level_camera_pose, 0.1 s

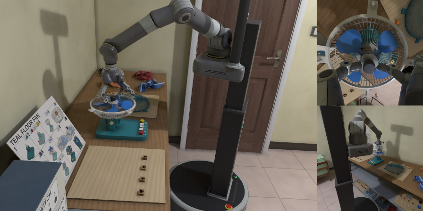R -212 607 1361, 4 100 4, 68 -6 73, 41, tips 0 -34 158, 30 119 162, 0 31 160, -30 117 164. Base. Camera 805, 2 42 91, 100 -6 0
R447652590504600504568494573041t500500500i500500500m500500500r500500500 B500500500

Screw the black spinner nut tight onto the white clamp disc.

R447652590502600505529495596042i500505496r500508493
